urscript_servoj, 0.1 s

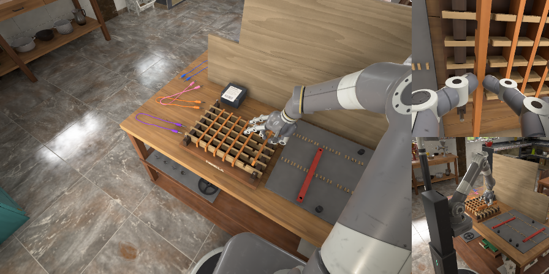R joints 1 35 21 107 -13 38 -77, 590 203 157, 8 20 -98, 6 98 21, 4, tips 0 -15 175, 30 94 177, 0 13 177, -30 99 175. Torso joints 832. Base. Camera 4 192 872, 52 28 -81, 48 -88 0
servoj([0.0155, 0.6048, 0.3703, 1.8616, -0.2347, 0.6653, -1.3393])
rq_move(248)
set_thumb([0.000, -0.015, 0.175])
set_index([0.030, 0.094, 0.177])
set_middle([0.000, 0.013, 0.177])
set_ring([-0.030, 0.099, 0.175])
set_torso([0.832])
set_base([0.000, 0.000, 0.0000])

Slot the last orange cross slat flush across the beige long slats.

servoj([-0.0497, 0.6393, 0.3569, 1.8497, -0.2387, 0.6256, -1.2716])
rq_move(255)
set_thumb([0.000, -0.002, 0.169])
set_middle([0.000, -0.007, 0.168])
set_base([0.000, 0.000, 0.0002])
